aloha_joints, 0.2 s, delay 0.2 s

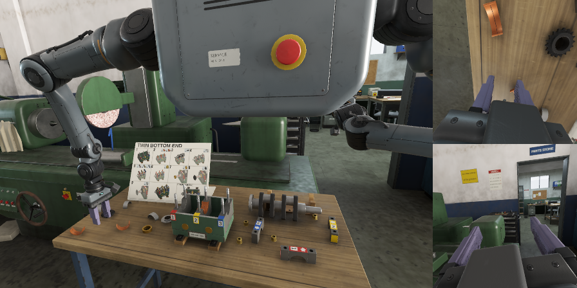R joints 2 45 -42 127 43 -15 15, 526 -207 1280, 97 14 21, 12 -99 11, 94. L joints -34 87 -33 86 -23 1 172, 147 628 871, 0 0 -100, 100 -8 0, 40. Torso joints 620. Base. Camera -451 -59 1370, 91 30 -28, 30 -95 -5
[-0.597, 1.516, -0.579, 1.498, -0.397, 0.024, 3.000, 0.43, 0.036, 0.788, -0.725, 2.216, 0.755, -0.254, 0.257, 1.00, 0.620, 0.000, 0.000, 0.000]

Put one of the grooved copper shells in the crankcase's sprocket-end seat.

[-0.846, 1.353, -0.127, 1.253, -0.581, 0.118, 2.974, 0.43, 0.037, 0.788, -0.725, 2.215, 0.754, -0.253, 0.258, 1.00, 0.620, 0.000, 0.000, 0.000]
